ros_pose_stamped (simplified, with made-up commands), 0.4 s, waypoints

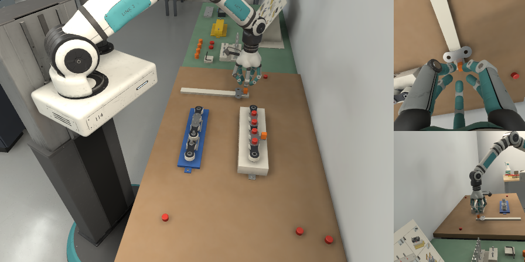R 336 593 931, -1 0 -100, 72 69 -1, 30, tips 0 -23 147, 22 -7 147, 14 19 146, -14 19 147, -22 -7 147. Base. Camera 711 -401 1620, -39 61 -69, 85 53 0
pose: {position: {x: 0.3364, y: 0.5935, z: 0.9315}, orientation: {x: -0.392, y: -0.920, z: 0.003, w: 0.002}}
gripper: {position: 0.0304}
thumb: {thumb_x: 0.0000, thumb_y: -0.0234, thumb_z: 0.1465}
index: {index_x: 0.0220, index_y: -0.0074, index_z: 0.1465}
middle: {middle_x: 0.0136, middle_y: 0.0188, middle_z: 0.1465}
ring: {ring_x: -0.0137, ring_y: 0.0185, ring_z: 0.1466}
little: {little_x: -0.0217, little_y: -0.0072, little_z: 0.1466}
base: {forward: 0.0000, left: 0.0000, turn_left: 0.000}

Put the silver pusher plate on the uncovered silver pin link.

pose: {position: {x: 0.3396, y: 0.5981, z: 0.8827}, orientation: {x: -0.390, y: -0.921, z: 0.000, w: -0.003}}
gripper: {position: 0.0305}
thumb: {thumb_x: 0.0000, thumb_y: -0.0231, thumb_z: 0.1464}
index: {index_x: 0.0219, index_y: -0.0077, index_z: 0.1468}
middle: {middle_x: 0.0143, middle_y: 0.0188, middle_z: 0.1471}
ring: {ring_x: -0.0134, ring_y: 0.0189, ring_z: 0.1469}
little: {little_x: -0.0219, little_y: -0.0074, little_z: 0.1468}
base: {forward: 0.0000, left: 0.0002, turn_left: 0.000}
